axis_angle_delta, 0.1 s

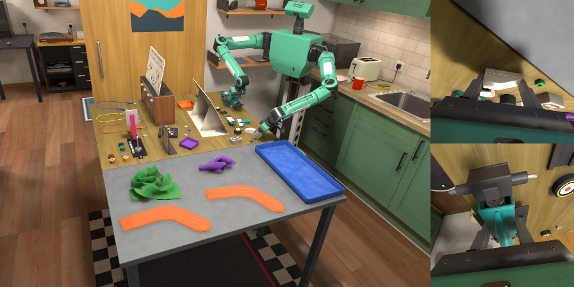R 496 -184 69, -20 -49 -85, 92 -38 1, 49. L 729 227 19, 8 -52 -85, 99 14 1, 68. Base. Camera 2180 1169 954, -64 -57 -51, -69 72 6

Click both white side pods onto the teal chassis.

right position: 0.0 0.0 -0.8; gripper: 3.9
left position: 0.0 0.0 0.0; gripper: 5.8
base: 0.0 0.0 0.0
